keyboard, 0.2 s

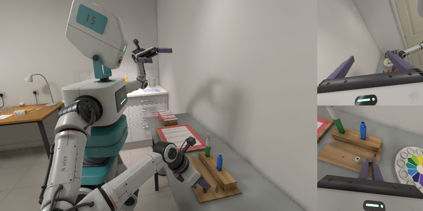R 166 479 469, 60 76 24, 37 0 -93, 13. L 11 -17 836, 58 7 -81, -77 35 -53, 128. Base. Camera 1374, -1 30 95, 100 4 0

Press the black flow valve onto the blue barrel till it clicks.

R> d2 r25 w3 e2 x13
